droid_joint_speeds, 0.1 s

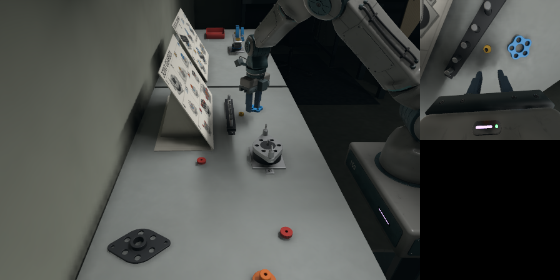R joints 12 43 -44 101 37 51 -26, 442 -350 56, 1 0 -100, -72 -70 -1, 35. Torso joints 483. Camera 572 650 563, 2 -84 -55, -100 -2 -1

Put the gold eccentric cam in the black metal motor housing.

[0.07, 0.10, 0.05, -0.06, 0.11, -0.06, 0.12, 0.68, 0.001]
